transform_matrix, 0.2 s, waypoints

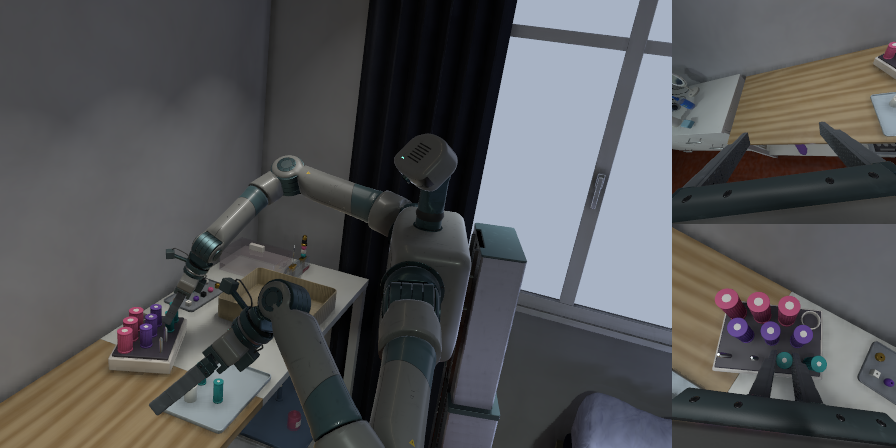R 747 -156 102, 41 5 -91, 12 -99 0, 26. L 469 491 370, 67 11 -73, -8 -97 -22, 128. Base. Camera 139 1345 1059, 9 -93 -36, -99 -14 10
right matrix: 0.904 0.121 0.410 0.747 0.112 -0.993 0.046 -0.156 0.413 0.004 -0.911 0.102; gripper: 0.026
left matrix: 0.736 -0.083 0.672 0.469 -0.208 -0.972 0.108 0.491 0.644 -0.219 -0.733 0.370; gripper: 0.128
base: 0.000 0.000 0.000

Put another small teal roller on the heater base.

right matrix: 0.904 0.120 0.411 0.747 0.111 -0.993 0.046 -0.156 0.413 0.004 -0.911 0.099; gripper: 0.040
left matrix: 0.735 -0.082 0.673 0.469 -0.208 -0.972 0.108 0.491 0.645 -0.220 -0.732 0.370
